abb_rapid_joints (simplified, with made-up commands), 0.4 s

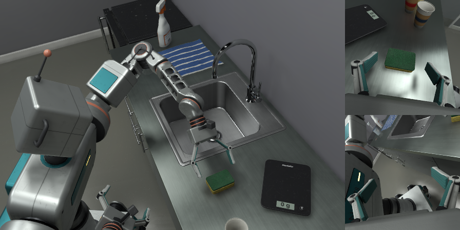R joints 68 44 -25 144 -97 84 6, 358 -62 1037, -5 87 -48, 84 -22 -49, 144. L joints -39 132 57 110 -68 33 -23, 653 121 976, 37 -66 -66, -87 -49 0, 128. Torso joints 167. Camera 684 -621 1994, -16 70 -69, 99 12 -11
T_ROB_R: MoveAbsJ [67.7,44.4,-24.5,143.9,-97.2,84.5,5.9], v10, fine, tool0;
T_ROB_R: g_MoveTo 143.9;
T_ROB_L: MoveAbsJ [-39.5,132.4,56.9,109.9,-67.8,33.3,-22.9], v10, fine, tool0;
T_ROB_L: g_MoveTo 128.5;
Set_torso [166.7];

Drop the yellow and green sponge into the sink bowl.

T_ROB_R: g_MoveTo 144.0;
T_ROB_L: MoveAbsJ [-44.2,136.2,55.7,107.7,-68.3,27.5,-21.5], v150, fine, tool0;
